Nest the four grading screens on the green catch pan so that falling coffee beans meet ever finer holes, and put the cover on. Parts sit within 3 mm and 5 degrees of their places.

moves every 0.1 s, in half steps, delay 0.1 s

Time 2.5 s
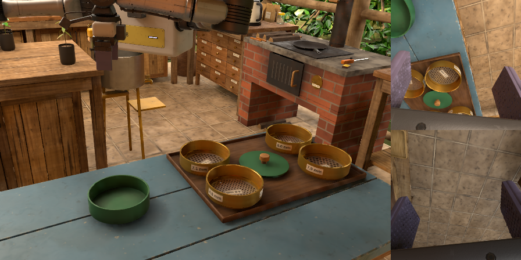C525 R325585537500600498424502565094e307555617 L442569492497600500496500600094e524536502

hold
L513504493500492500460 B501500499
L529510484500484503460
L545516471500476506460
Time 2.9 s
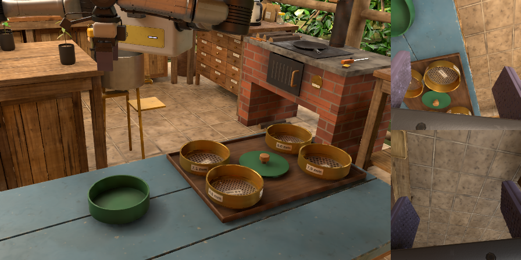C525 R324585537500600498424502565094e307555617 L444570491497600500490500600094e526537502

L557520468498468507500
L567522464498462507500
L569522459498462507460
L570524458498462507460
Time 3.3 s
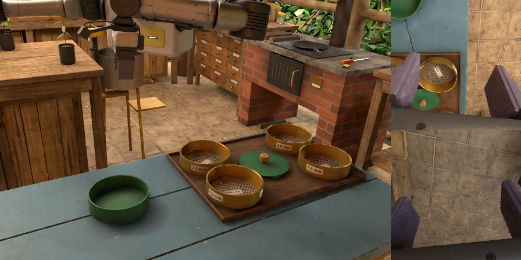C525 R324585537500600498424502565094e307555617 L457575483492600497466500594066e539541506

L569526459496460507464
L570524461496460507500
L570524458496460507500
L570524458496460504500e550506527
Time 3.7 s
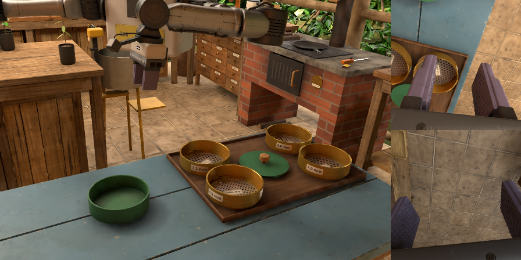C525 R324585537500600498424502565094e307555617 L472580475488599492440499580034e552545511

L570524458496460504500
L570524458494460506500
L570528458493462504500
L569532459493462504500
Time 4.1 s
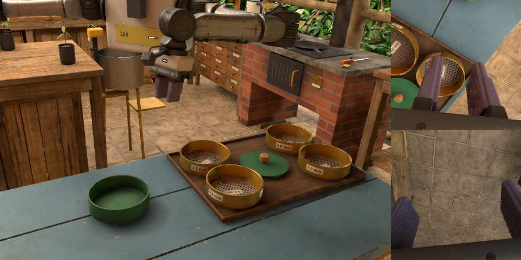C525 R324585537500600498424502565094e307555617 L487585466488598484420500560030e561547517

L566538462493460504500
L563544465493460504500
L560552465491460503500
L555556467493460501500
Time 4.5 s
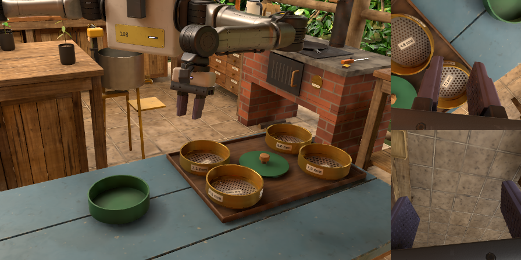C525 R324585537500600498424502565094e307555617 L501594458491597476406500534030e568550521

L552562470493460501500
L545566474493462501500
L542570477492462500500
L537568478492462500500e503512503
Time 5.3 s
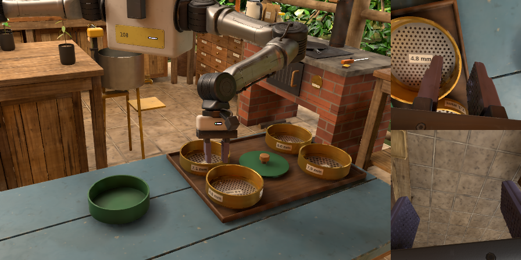C525 R324585537500600498424502565094e307556616 L516619449505594466401500486030e569557523

hold
hold
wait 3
L501500501
hold
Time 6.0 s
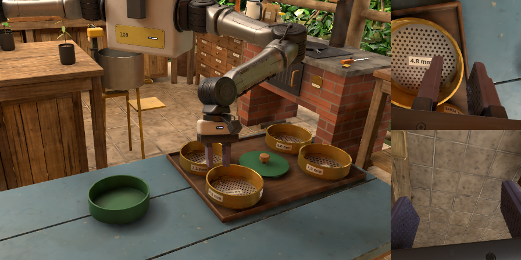C525 R324585537500600498424502565094e307556617 L517620449505594466401500485030e569558523

hold
hold
L493514507
L487532515
L480554522
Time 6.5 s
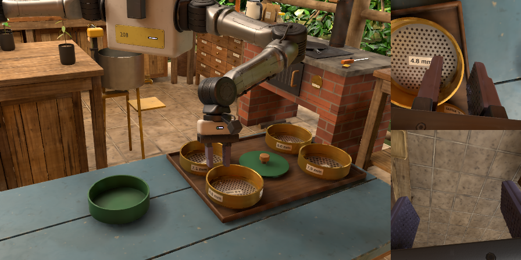C525 R324585537500600498424502565094e307556617 L516622450505594466401500485030e569559523

L475564523
L481566518
L491560508
L499544501
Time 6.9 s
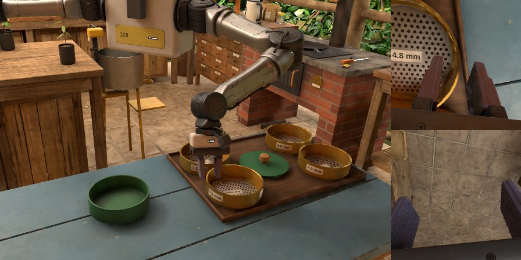C525 R324585537500600498424502565094e307556617 L512634454505594466401500485030e566564521

L499528501500500500470
L500514500
L500506500
hold
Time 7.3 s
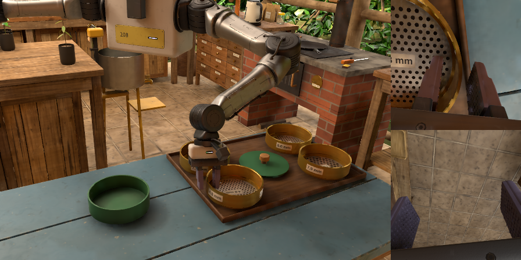C525 R324585537500600498424502565094e307556617 L512640454505594466401500485030e565565521

L500500500
hold
hold
hold
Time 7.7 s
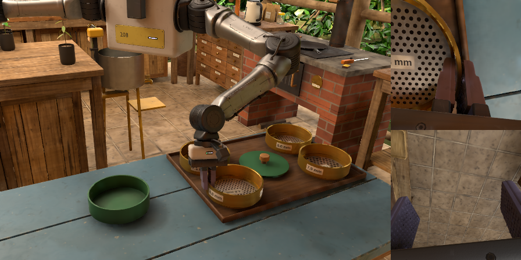C525 R324585537500600498424502565094e307556617 L512640454505594466401500485007e565565521

hold
L500484500
L500464500
L501436499500504500500
L496420496500510497500e511464503
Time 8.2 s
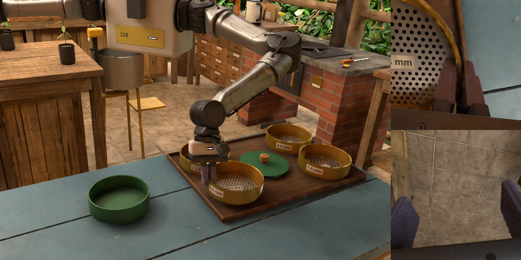C525 R324585537500600498424502565094e307556617 L512633455504594466401499486007e567563522

L475418482500514497500
L453430468500516500500
L430452456500516500500
L421472448499518499500
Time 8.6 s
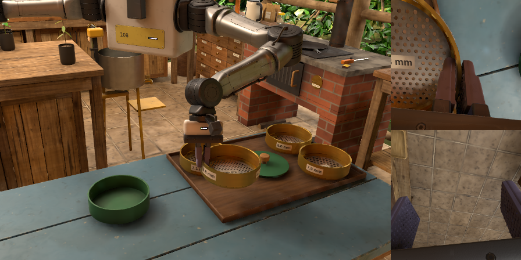C525 R324585537500600498424502565094e307556616 L503619449500594466400499497007e563558518

L415482445499518499500
L415484445500516500500
L418484445500516500500
L425486450499516499500
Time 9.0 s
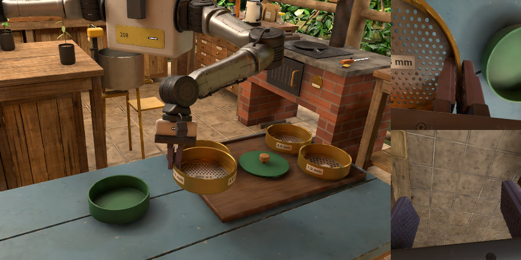C525 R324585537500600498424501565094e307556616 L486616437496594466400499509007e546559508

L440488460499512499500
L457490472499508499500
L478494485
hold
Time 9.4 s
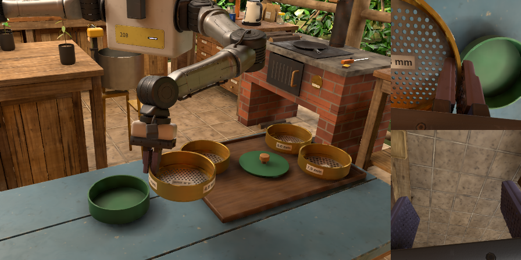C525 R324585537500600498424501565094e307556616 L476614431494594466401499516007e536559504

hold
hold
L501500499500500497500
hold
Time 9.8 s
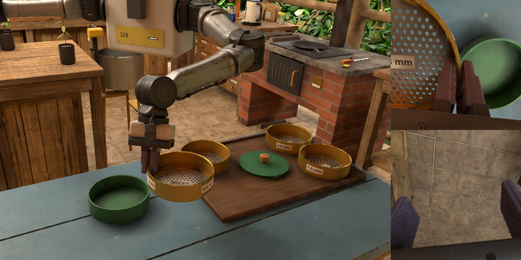C525 R324585537500600498424502565094e307556616 L476615431494594466401500516007e535560504

L490500504
L471500511
L449502518
L429504524
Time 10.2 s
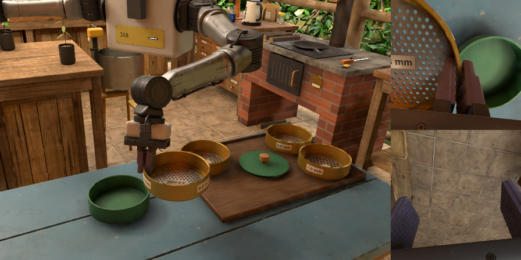C525 R324585537500600498424502565094e307556616 L470615433495594466401500516007e532560503

L417504529e452496490
L411504532
L413504530
L414510532
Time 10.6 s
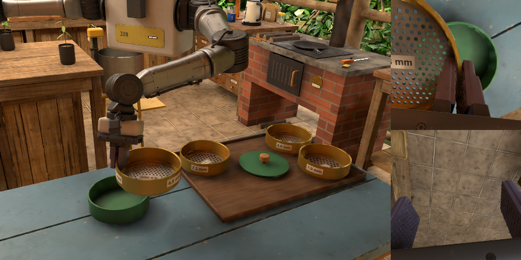C525 R324585537500600498424502565094e307555617 L453616439495594466401500516007e521560501

L423518529
L433532525
L453540517500502497500
L474540508
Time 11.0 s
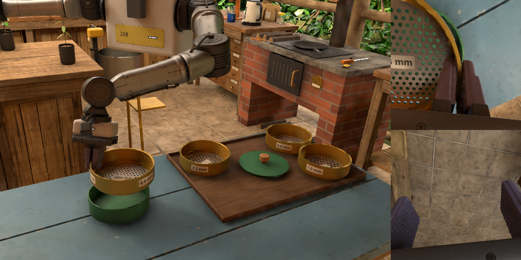C525 R324585537500600498424501565094e307555617 L438623444495594466401500516007e510564500

L493534501
L500530500
L500526500
L500524500
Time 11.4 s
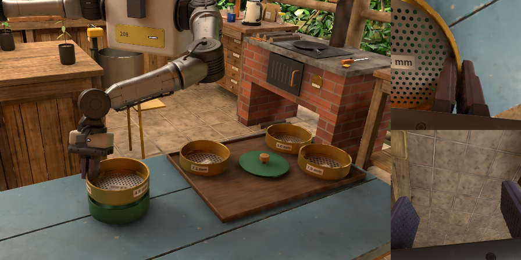C525 R324585537500600498424502565094e307555617 L437630444495594466401501517007e508568501

L501516504499508499500
L505508514499522499500
L508504520500534500500
L508504523500538500500
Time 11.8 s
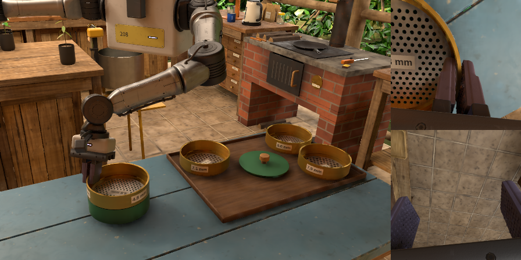C525 R324585537500600498424502565094e307555617 L438632447490594467405500530007e511569501

L509504521501538499500
L511504523501538499500
L509502516501528499500
L504498504501506499500
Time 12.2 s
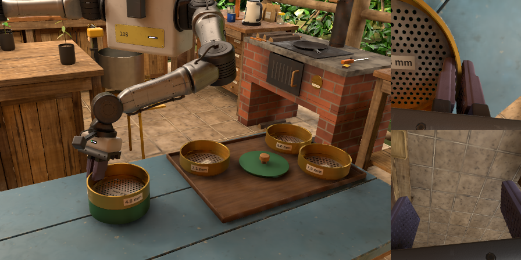C525 R324585537500600498424502565094e307555617 L439632451483594470414501551007e517569502

L497496494501490499500
L496498490499484499500
L497500491499486499500
L500504494
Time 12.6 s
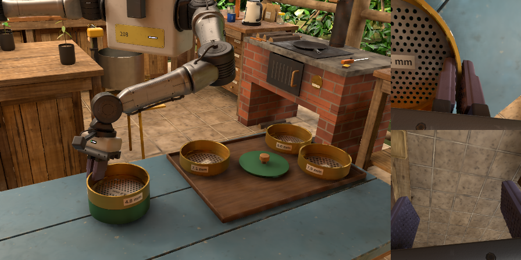C525 R324585537500600498424502565094e307555617 L439632450485594469411501545007e515569502

L500504497e497496500
L501504499e500498500
Le500498500
hold
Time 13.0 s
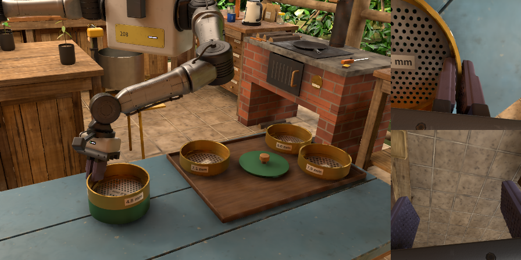C525 R324585537500600498424502565094e307555617 L439633450486594469410501544007e515568502

hold
L500498500499500499500
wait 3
L499500499500500500523
hold
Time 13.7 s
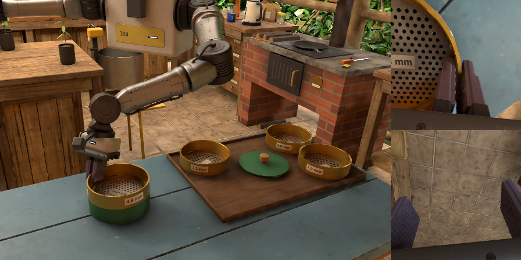C525 R324585537500600498424502565094e307555617 L439633450486594469410501544007e515568501

R499500499
hold
L500500500
hold
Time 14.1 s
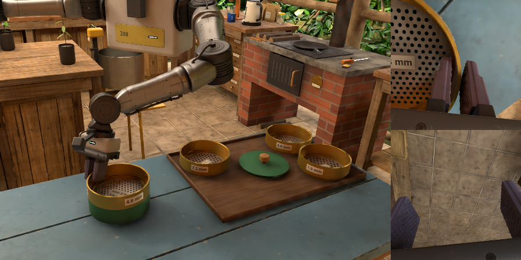C525 R324585537500600498424502565094e307555617 L438632449486594469410501544023e514568501

hold
hold
L500492500
L501470499500500503500
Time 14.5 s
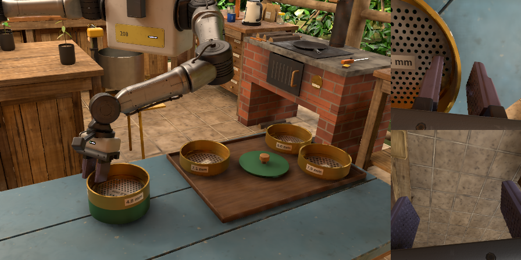C525 R324585537500600498424502565094e307555617 L439632450486594469410501544030e515568501

L510446502
L529428511500498500500
L552434523501492499500
L581462536501482499500
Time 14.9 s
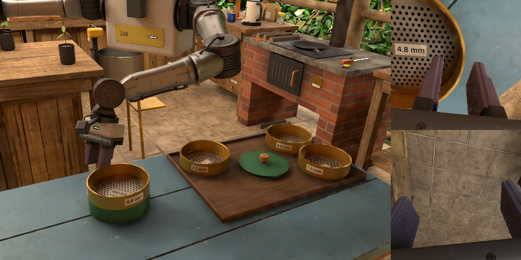C525 R324585537500600498424502565094e307555617 L444619452486594469409500542030e523561501

L601492545501474499500
L610504550501470499500
L609504548503470500500
L609504548503470500500
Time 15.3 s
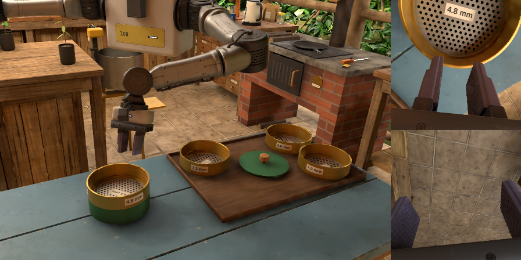C525 R324585537500600498424502565094e307555617 L466618462493594467403501523030e544560507

L608504550501470499500
L610506550501470499500e592488551
L610506550503470500500
L610504550503470500500
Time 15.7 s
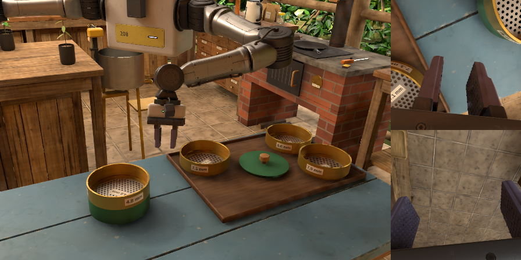C525 R324585537500600498424502565094e307555617 L488619472500594467400500502030e562558518

L609504551501470499500
L608504550501470499500
L608504550503470500500
L608502550503470500500
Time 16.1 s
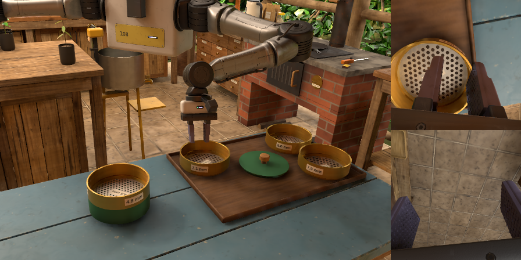C525 R324585537500600498424502565094e307555617 L511619483507595469402500480030e579557533

L608502550503470500500
L608502550501470499500
L608504550500470500500
L608502550501470501500
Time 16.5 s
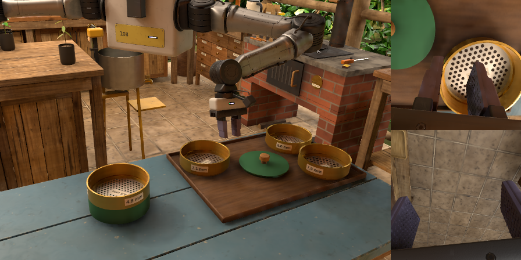C525 R324585537500600498424502565094e307555617 L533620493513595471409500459030e591553551

L608502550503470500500
L608502550503470500500e536480596
L608504550500470500500e527484596
L608502550500470500500e522482595
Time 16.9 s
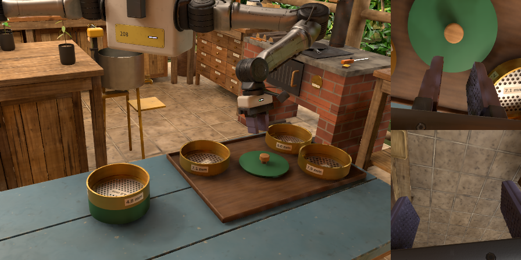C525 R324585537500600498424502565094e307555617 L556620504518595476420500441030e599548572

L605502549501472501500e516480592
L598502545501474501500
L585502540501476499500
L566502531501480499500
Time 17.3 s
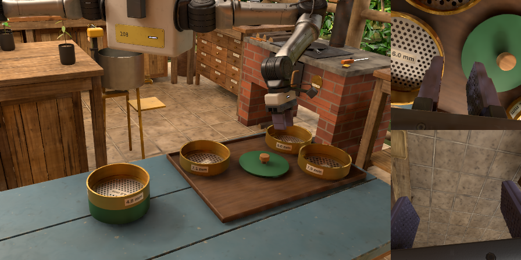C525 R324585537500600498424502565094e307555617 L576621513522596480433500426030e601544589

L543502520500488500500
L521500508500494500500
L506500503
hold
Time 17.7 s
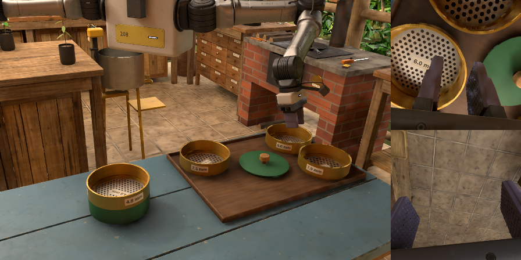C525 R324585537500600498424502565094e307555617 L582621516523596482437500422030e601543593

hold
L483510502
L466522505
L452540504
